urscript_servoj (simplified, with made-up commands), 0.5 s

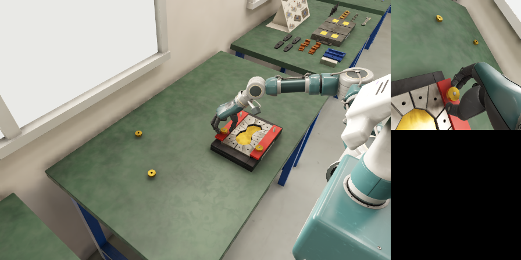R joints 93 74 -106 99 102 -42 -24, 531 -298 915, -1 -2 -100, 74 67 -2, 37, tips 15 21 125, 24 73 125, 7 73 125, -10 40 66, -21 40 60. Torso joints 691. Base. Camera 131 436 1696, 43 -58 -69, -79 -62 2
servoj([1.6149, 1.2888, -1.8548, 1.7274, 1.7875, -0.7339, -0.4258])
rq_move(157)
set_thumb([0.015, 0.021, 0.125])
set_index([0.024, 0.073, 0.125])
set_middle([0.007, 0.073, 0.125])
set_ring([-0.010, 0.040, 0.066])
set_little([-0.021, 0.040, 0.060])
set_torso([0.691])
set_base([0.000, 0.000, 0.0000])

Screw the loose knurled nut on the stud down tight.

servoj([1.4774, 1.0466, -1.6693, 1.2861, 2.2237, -1.3454, -1.5797])
set_thumb([0.015, 0.021, 0.124])
set_middle([0.007, 0.074, 0.125])
set_little([-0.021, 0.040, 0.059])
set_base([0.000, 0.000, 0.0001])
